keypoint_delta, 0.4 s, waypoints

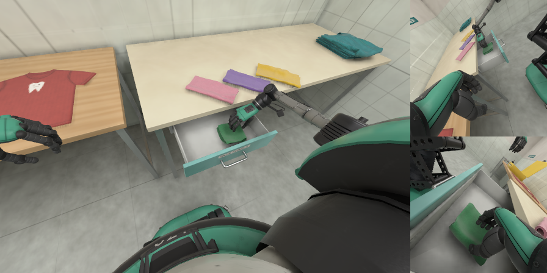R 209 561 437, -11 99 -5, -91 -12 -39, 50, tips 15 15 125, 21 80 126, 4 79 125, -13 80 122, -27 82 109. L -392 335 156, 9 100 4, -79 10 -60, 35, tips 15 -22 124, 21 -72 125, 4 -72 125, -12 -72 122, -28 -75 109. Base. Head -23 49. Camera 1266, 5 83 56, 100 -6 0

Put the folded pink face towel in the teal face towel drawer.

R464361503520496498520508522t500500500i500501500m500500500r500500500l500500500 L500500500504499502496500497t500500500m500499500r500500500l500500500 B500500500
